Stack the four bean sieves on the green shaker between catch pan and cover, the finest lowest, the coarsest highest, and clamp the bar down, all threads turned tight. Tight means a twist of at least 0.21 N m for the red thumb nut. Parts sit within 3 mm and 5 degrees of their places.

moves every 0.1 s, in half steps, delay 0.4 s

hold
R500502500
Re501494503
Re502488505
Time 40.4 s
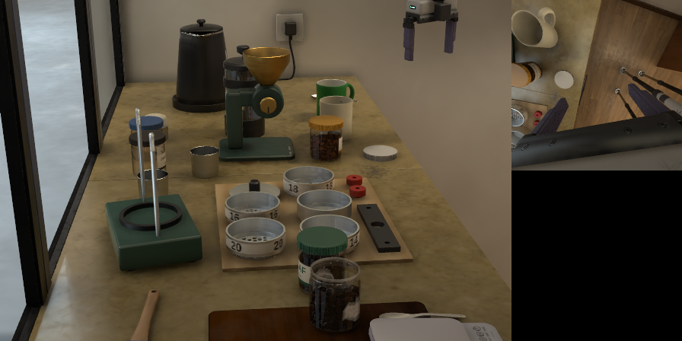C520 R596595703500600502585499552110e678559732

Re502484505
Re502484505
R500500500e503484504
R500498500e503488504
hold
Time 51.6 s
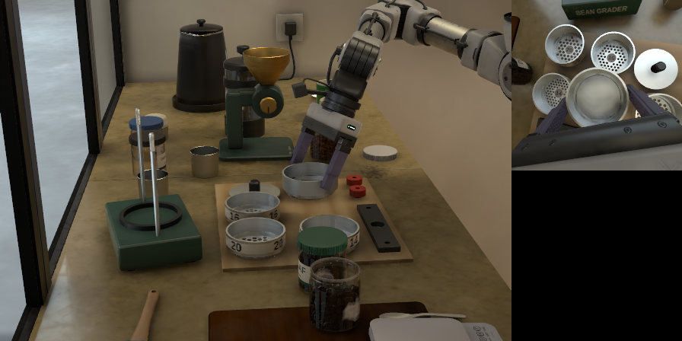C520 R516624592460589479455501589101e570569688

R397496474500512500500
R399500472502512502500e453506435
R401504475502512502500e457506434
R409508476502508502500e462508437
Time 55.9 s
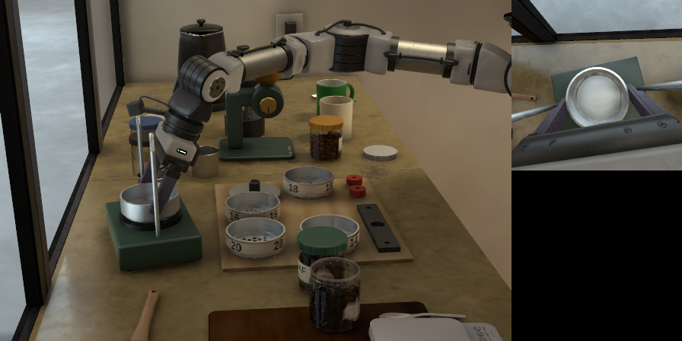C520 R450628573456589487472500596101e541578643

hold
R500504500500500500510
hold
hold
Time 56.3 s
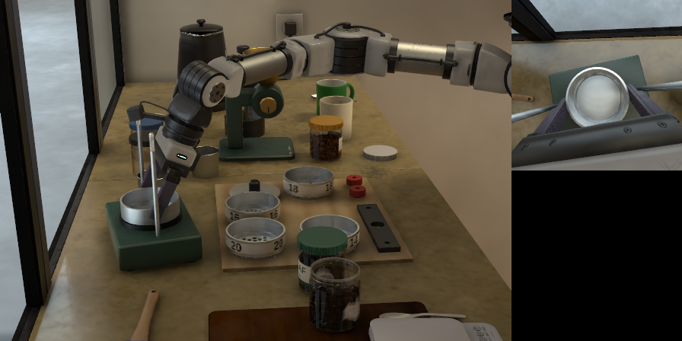C520 R450629573456589487472500596101e541579644

R500502500502500498500
R504492501
R510480502
R524472504
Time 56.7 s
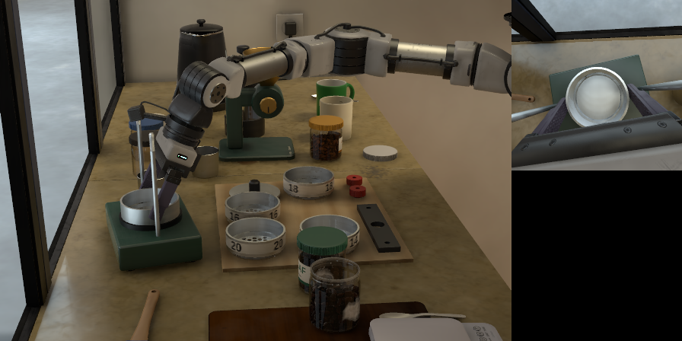C520 R450630573456589487472500596110e541579644

R542468505e513470533
R565470501498498500500e520466548
R586480499498496500500
R600492497500494500500
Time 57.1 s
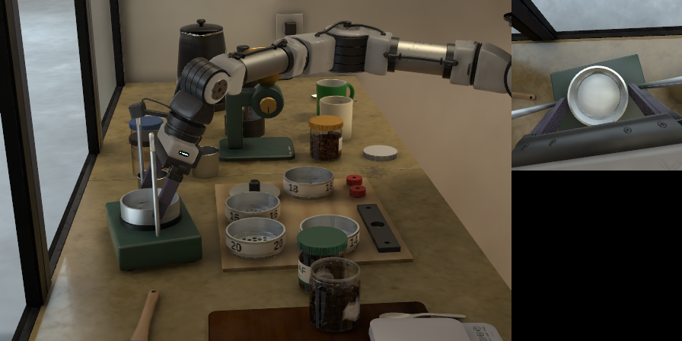C520 R452627574456589488472500596110e542577645

R604496496500492500500
R605496494500490500500e526484549
R607498494500490498500e525482543
R607500492500490498500e524486539
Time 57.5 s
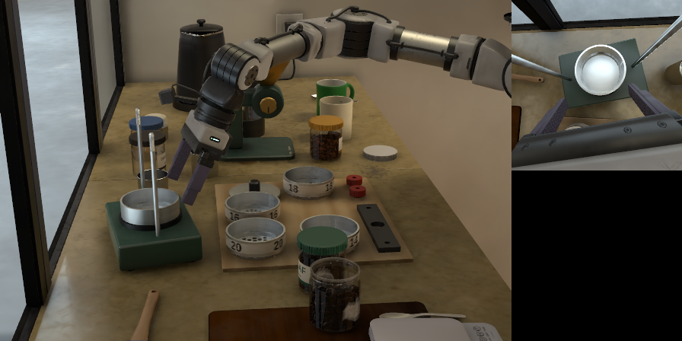C520 R469622574456589486470500595110e547572656

R605502492498490500500e522492534
R605504492498490500500e521492530
R605508492500490498500e518492525
R603514490500490498500e513496519
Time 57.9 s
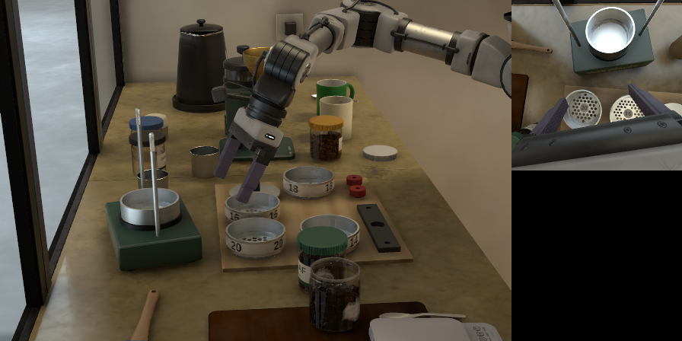C520 R491622573457589483463500593110e552568666

R602520487500490500500e508500512
R594526486500490500500e503502507
R580534486500492498500
R557536486
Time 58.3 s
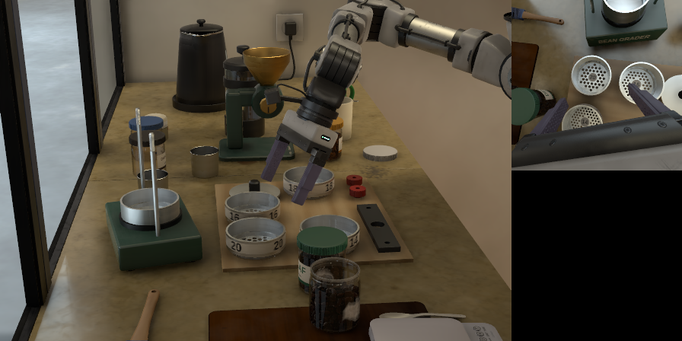C520 R513624571458588480457500590110e556567671

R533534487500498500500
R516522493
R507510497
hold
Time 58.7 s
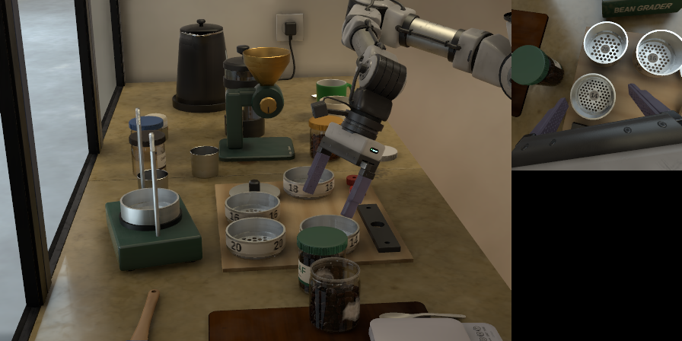C520 R530630568459588478452500588110e555568671

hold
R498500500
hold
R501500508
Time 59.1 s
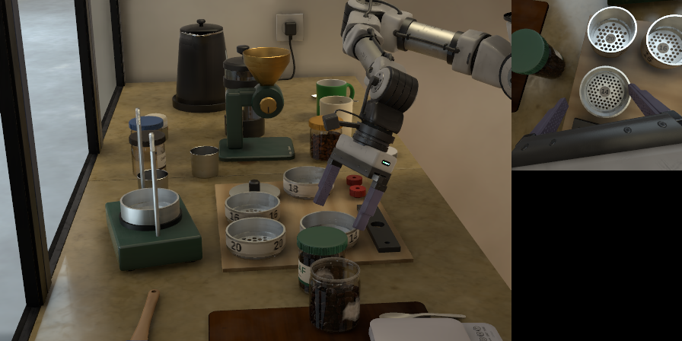C520 R532633567458588478452499588110e554570670

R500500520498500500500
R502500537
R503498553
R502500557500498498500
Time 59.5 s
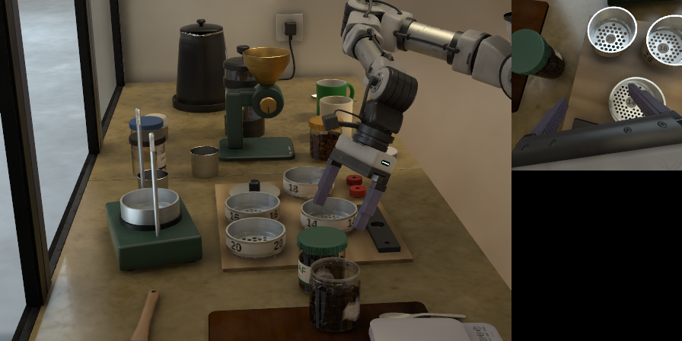C520 R532633568459588478452499588110e555570671

R500502549
R496510532
R492520513
R490524498
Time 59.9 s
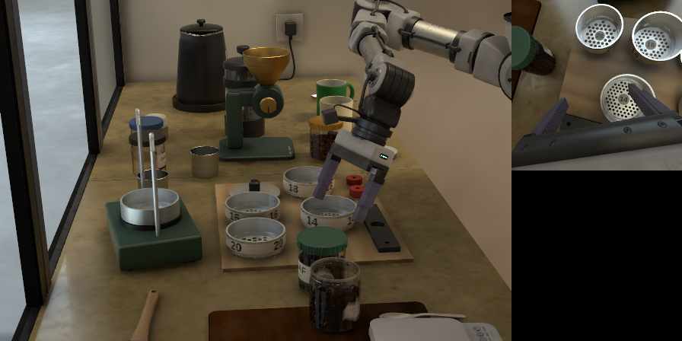C520 R532633577459588477451500587110e562571681

R489524494
R489524494
R489522494
R493516495
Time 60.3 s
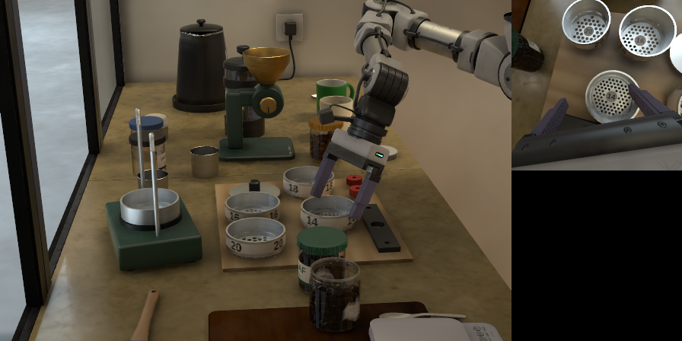C520 R531636581460588477451501587110e565573684

R496508497
hold
hold
R500500500500500500460
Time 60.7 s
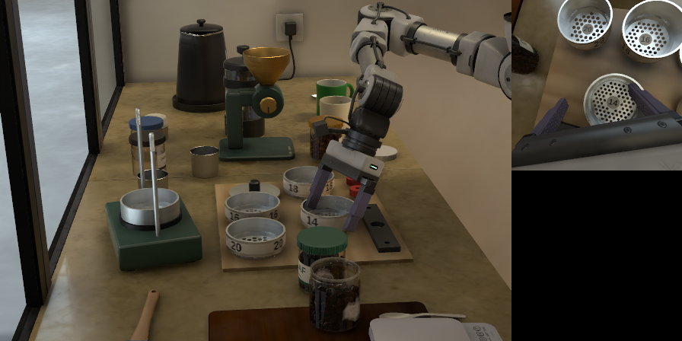C520 R528641580460588477451501587110e563576683

R500500500500500500460
R500500500500500500460
R500500500500500500460
R500500500500500500460
R500500500500500500460
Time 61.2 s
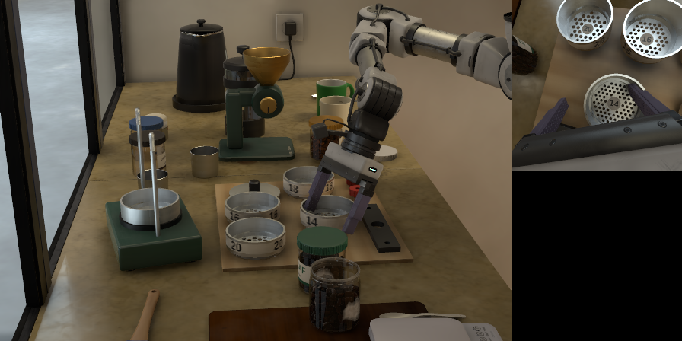C520 R528641580460588477451501587102e563576682

R500500500500500500460
R500500500500500500460
R500500500500500500460
R500500500500500500460
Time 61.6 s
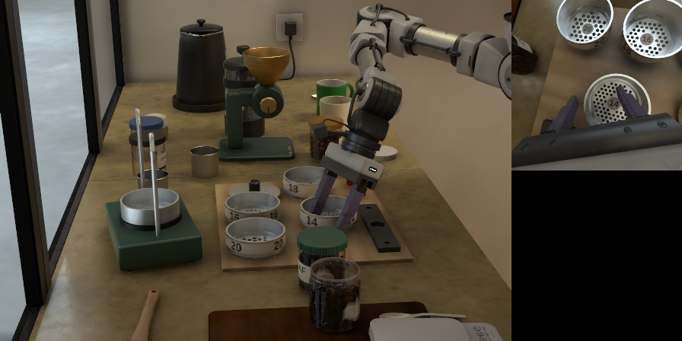C520 R528641580460588477451501587070e563576682

R500500500500500500469
hold
hold
hold
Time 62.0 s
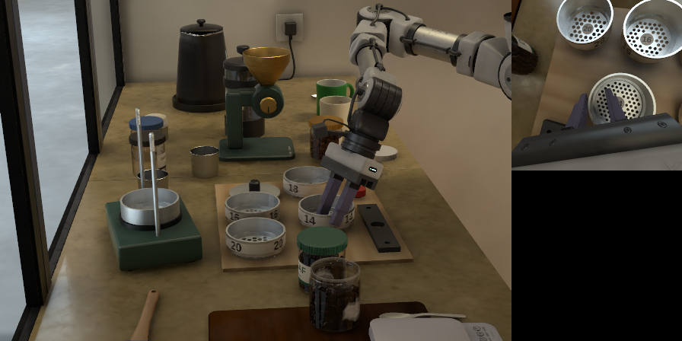C520 R528641580460588477451501587017e563576682

hold
hold
R500500500500500500514
hold
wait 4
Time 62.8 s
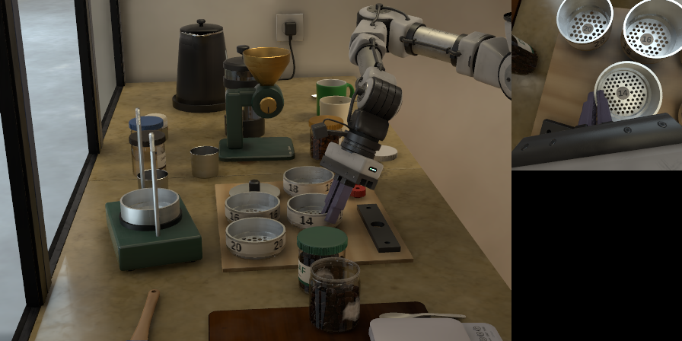C520 R528641580460589477451501587005e563576682

R504494503
R507484505e508480503
R511472508e511478506
R515466509e514478511
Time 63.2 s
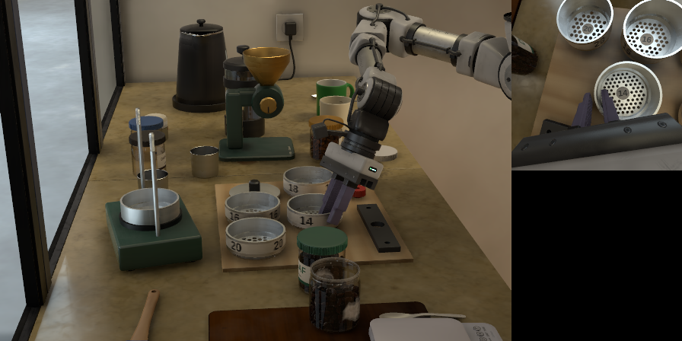C520 R528641580460589477451500587019e563576682

R514464511500502500540
R512466514500504500540
R504474521500510500540
R494488525500516500540
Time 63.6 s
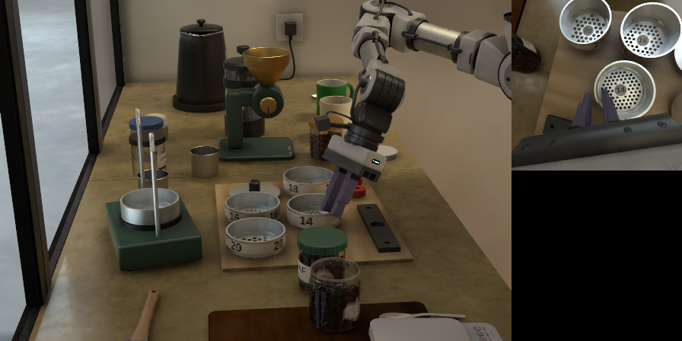C520 R531636581460588477451500587019e565572684

R483502529500520500540
R476510532500524500540
R479510529500522500540
R484506522502516500540
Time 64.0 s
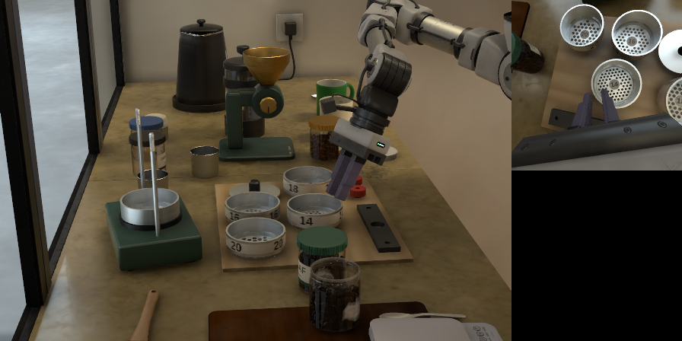C520 R532631585458588480457500590030e569569687

R489504514502510500537
R495502507500504500500
hold
hold
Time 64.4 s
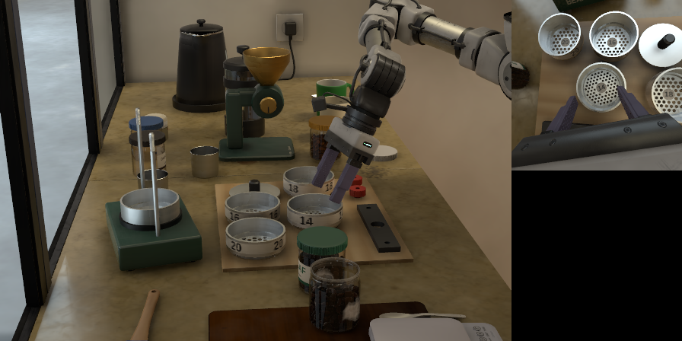C520 R528632591456588485470501595080e570569688

hold
R494512497
R491522494
R487528494
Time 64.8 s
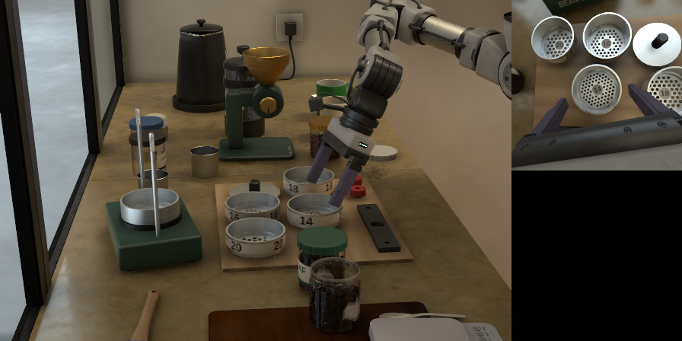C520 R527633592455588487473500596110e570569688

R487530494
R487526496
R488522498502500500500
R494512499
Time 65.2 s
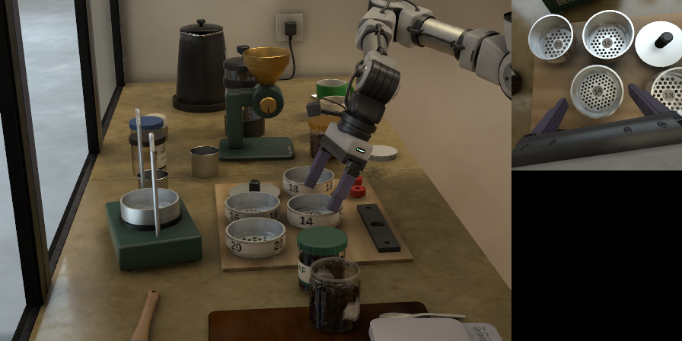C520 R525636591455588487473500596110e568572687

hold
R500500500
R500500500500500500460
R500500500500500500460
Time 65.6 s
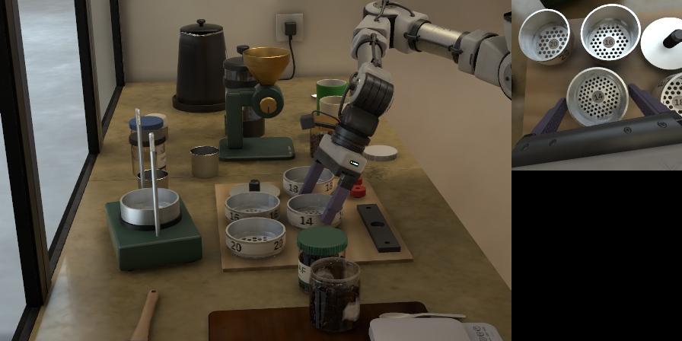C520 R523641591455589488473499596110e566574686

R500500500500500500460
hold
R500500500500500500460
R500500500500500500490
R500500500500500500490
R500500500500500500490
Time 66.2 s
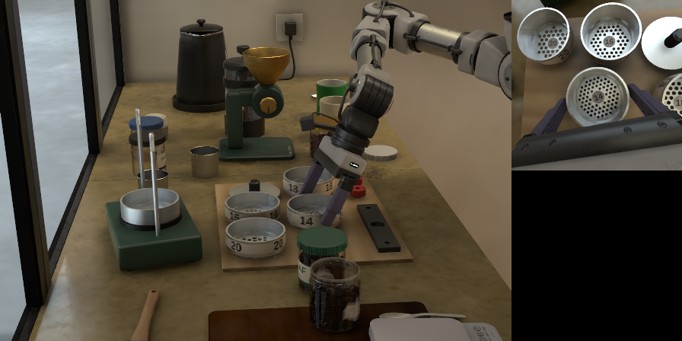C520 R523641591455588488473499596101e566574686

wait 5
R500486500498500500500
R498468500
R496446499e510464502
R490430496
R475420492
R453418488
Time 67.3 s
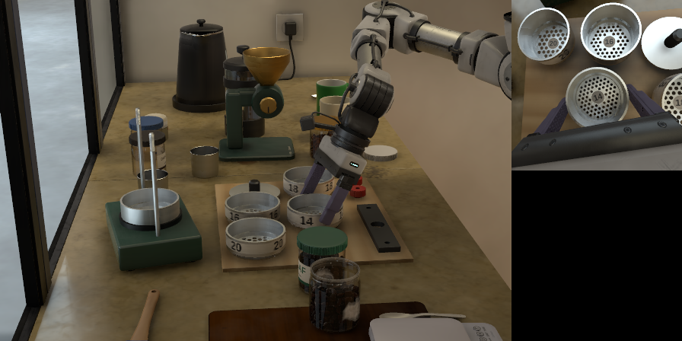C520 R523639591455588487473500596101e567573686

R430432482
R412452479e470484462
R403470477e465490457
R400478478
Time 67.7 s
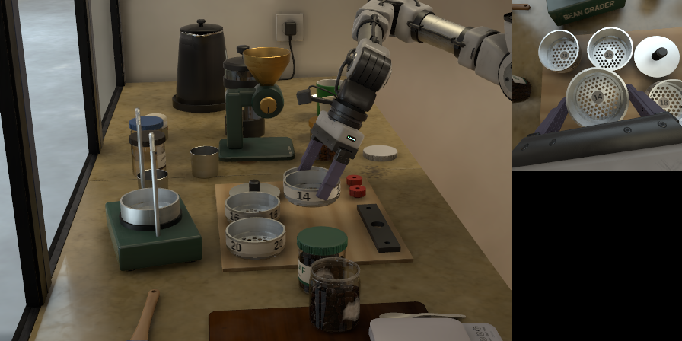C520 R519624589455589487472500596101e567565684

R398484480
R398488482
R396492482e463508447
R398494482e463508443
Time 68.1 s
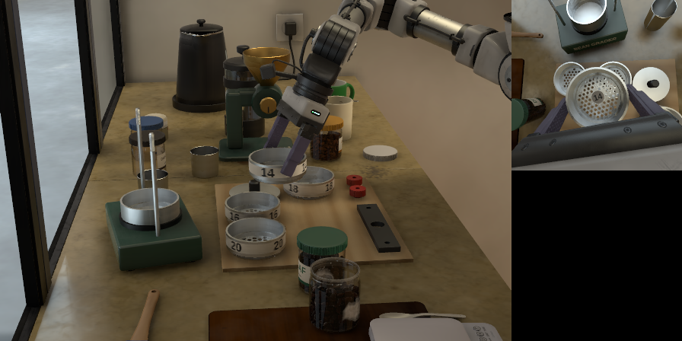C520 R501615585456589487472501596101e560563675

R408502482e465512443
R422510482502500502500
R442512486
R461510491
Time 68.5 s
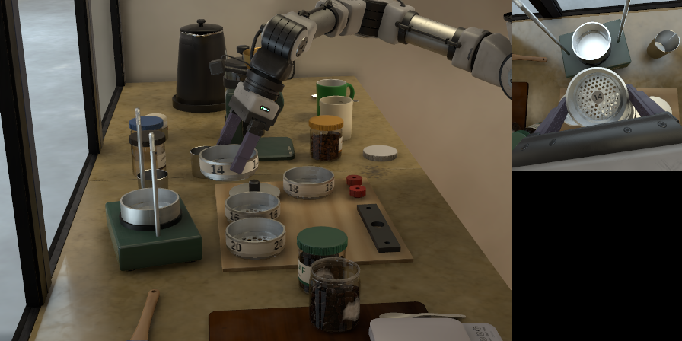C520 R482612581456589486472501596101e554565667

R480506497
hold
hold
hold
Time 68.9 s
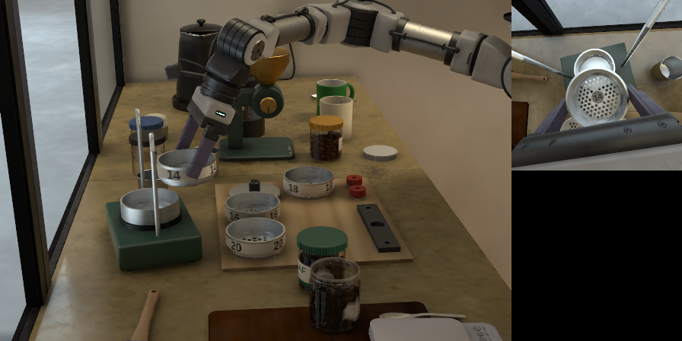C520 R464613577456589487472500596101e547568655

hold
R487502496
R471504491
R458506487
R450506485
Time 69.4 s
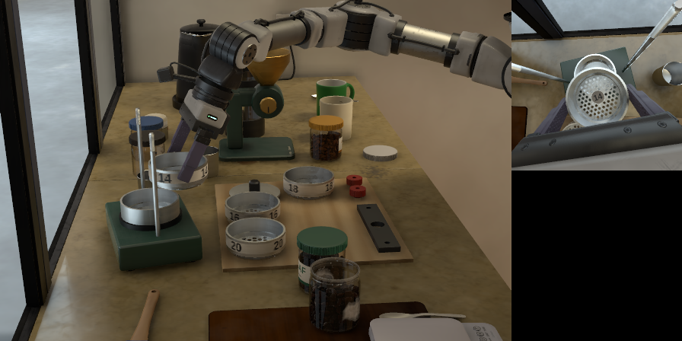C520 R463614577455588487472500596101e546569655

R456510486e485506457
R469514491
R483514495
R492516499500500500500
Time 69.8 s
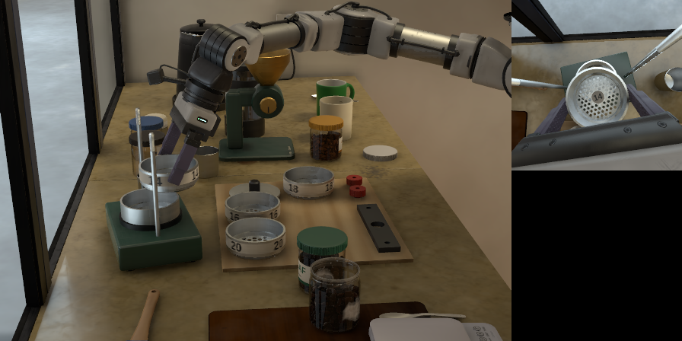C520 R456615575456589487472500596101e543571648

R498518500
R500520498
R500518498
R500516500
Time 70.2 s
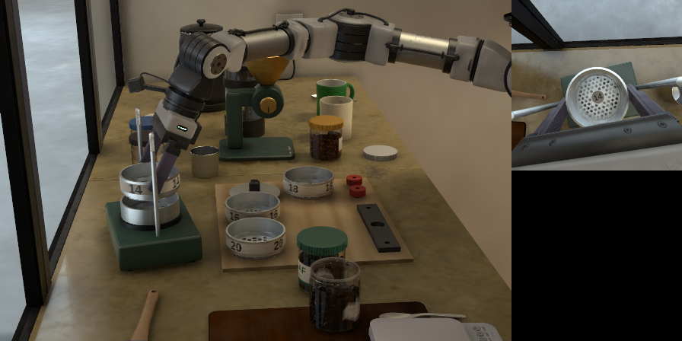C520 R450618573455588487472500596101e542573643

R500510500
hold
hold
R500502500500500500510
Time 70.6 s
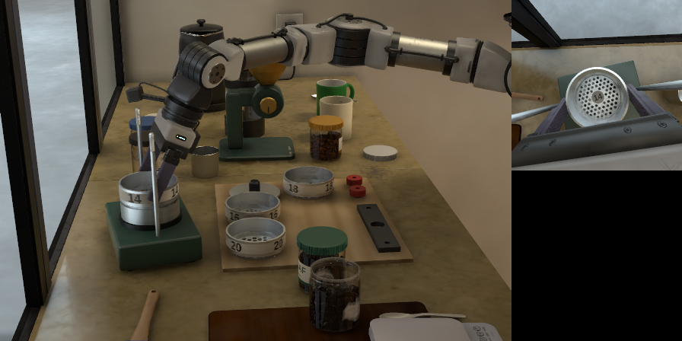C520 R450622573456589487472500596101e542575643

hold
hold
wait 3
R504494501
R510482504
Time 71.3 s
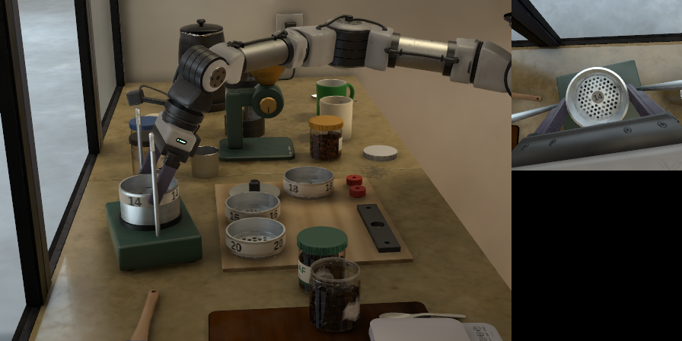C520 R450623573455588487472500596106e542575643

R521466508
R534454514
R553458521500498500500e522466550
R573474533e532472573
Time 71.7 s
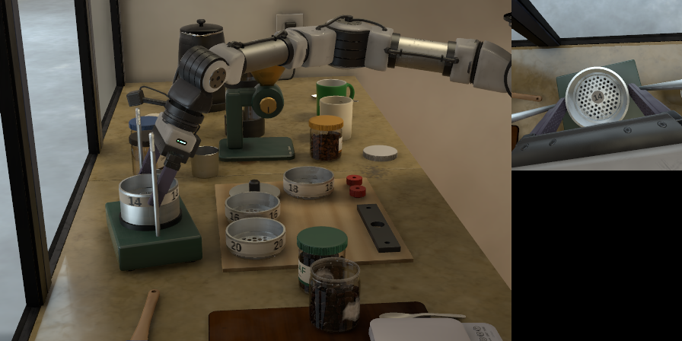C520 R450622573455588487472500596110e542574644

R588490540500496500500e540480584
R594506543500494500500e546488587
R592518543500494500500e548494584
R590528542498494500500
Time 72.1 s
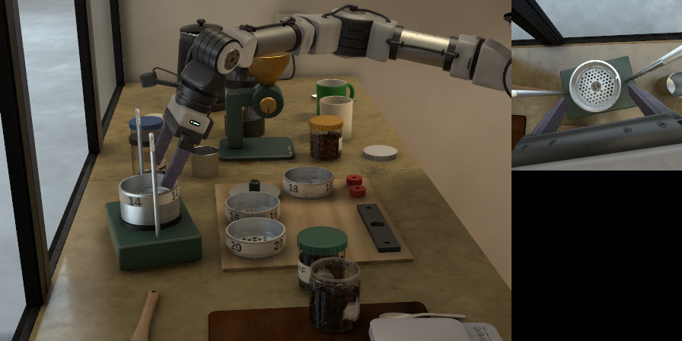C520 R459614577455588487472500596110e546568655

R586538541498494502500
R582546541498494502500
R573552535500494500500
R558556528500496500500e535520543
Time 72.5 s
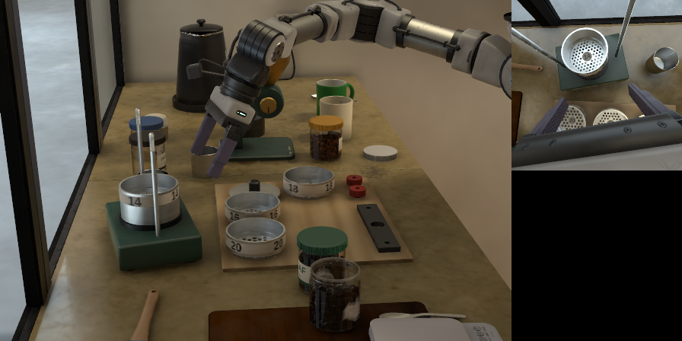C520 R478616586454588485468500595110e556567672

R539552519500496500500
R521542510
R509528506
hold
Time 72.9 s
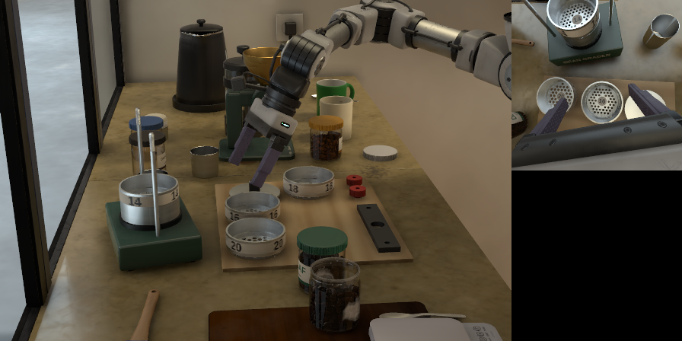C520 R495625594454587483464500593110e566572685

hold
hold
R490508496
R485518491498502500500
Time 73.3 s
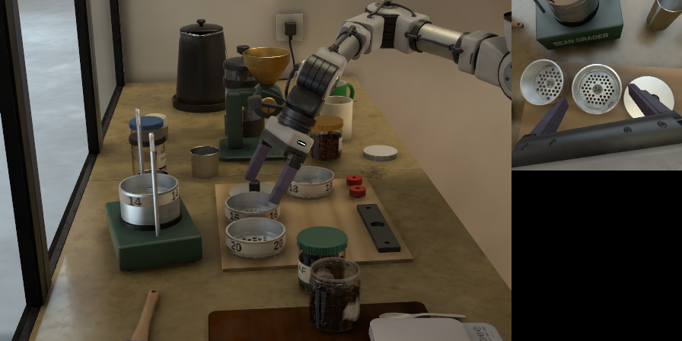C520 R499633596454587482463500593110e567575687

R483526491
R483526493
R487526496
R489522496
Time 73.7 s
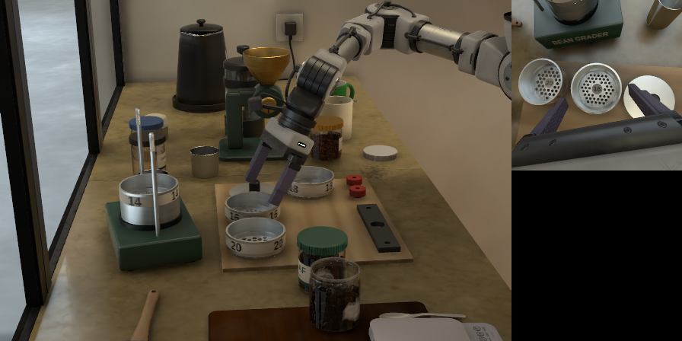C520 R498634596454587482463500593110e566576686

R492512497
R498504498
hold
R500500500500500500460
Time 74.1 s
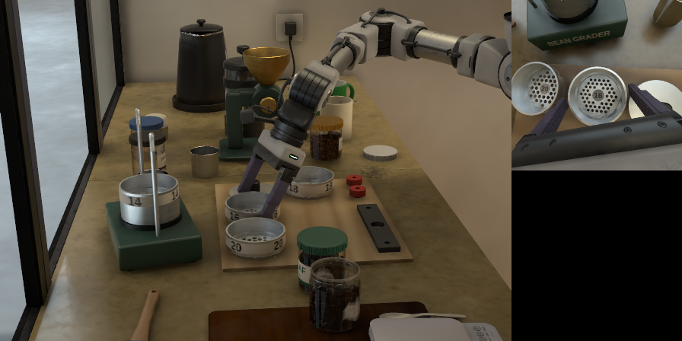C520 R494640594454587482464501593110e564580684

R500500500500500500460
R500500500500500500460
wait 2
R500500500500500500460
R500500500502500500490
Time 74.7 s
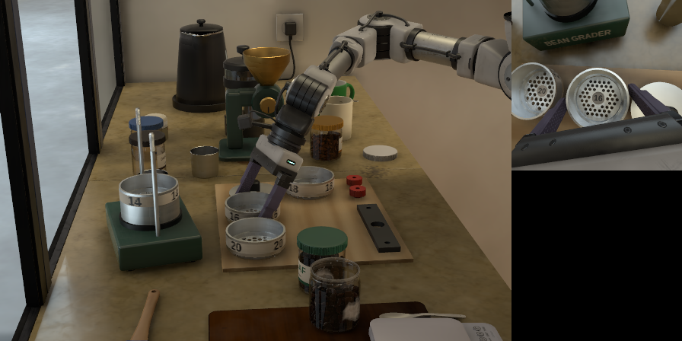C520 R494641594454587482464501593110e564580684

R500500500502500500490
R500500500500500500490
hold
hold
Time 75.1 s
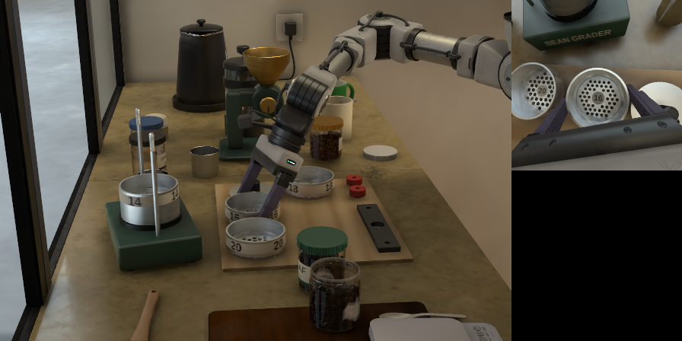C520 R494641594454587481464501593101e564580684

hold
hold
hold
hold
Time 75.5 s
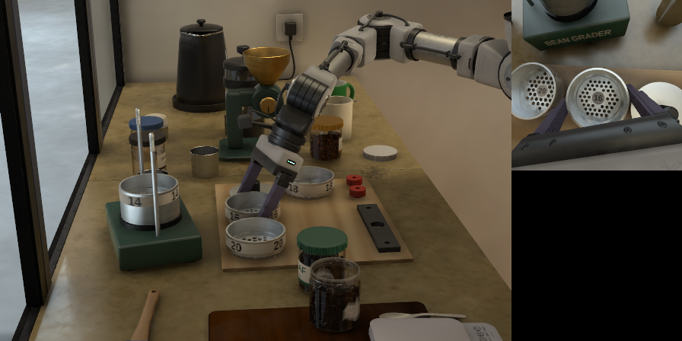C520 R494641594454587482464501593101e564580684

hold
R500486500
R498470500502500500500
R494448497e499464494
R489432494e498456489
R476420486500502500500
R462414475500506500500
R449416465500506500500
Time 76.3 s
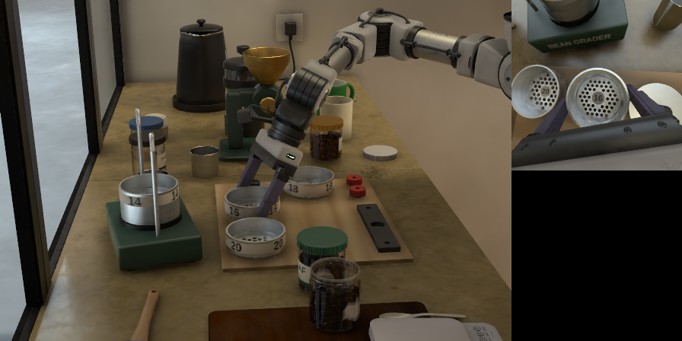C520 R493635593454587482464500593101e564576683

R442422461500506500500
R432434460500508500500e462470437
R426448459500508502500e461476430
R425470463e463490433
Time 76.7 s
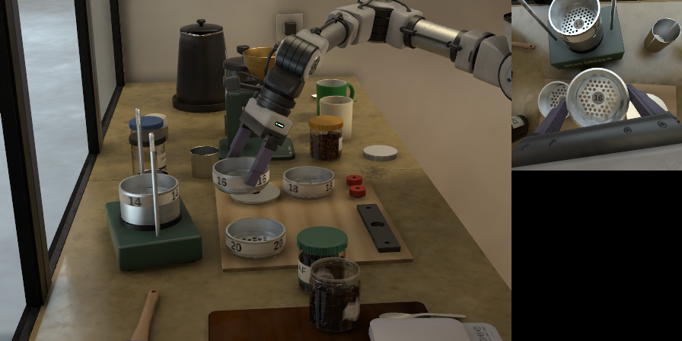C520 R486618589453587484467500594101e559568677

R430488469500504502500e468502440
R445500480
R464508488
R481506495
